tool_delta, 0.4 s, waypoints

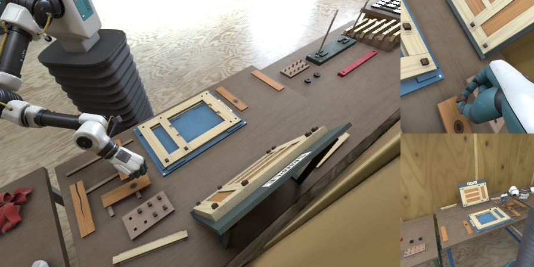R -262 653 339, 2 100 -2, 93 -2 -35, 2, tips 15 34 124, 16 57 126, 7 45 63, -10 42 56, -22 41 51. Base. Camera 1560, -5 79 61, 100 6 0

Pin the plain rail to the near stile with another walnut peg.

R610450499498502454498t501513496i502487495m500499500r500500500l500500500 B500500500
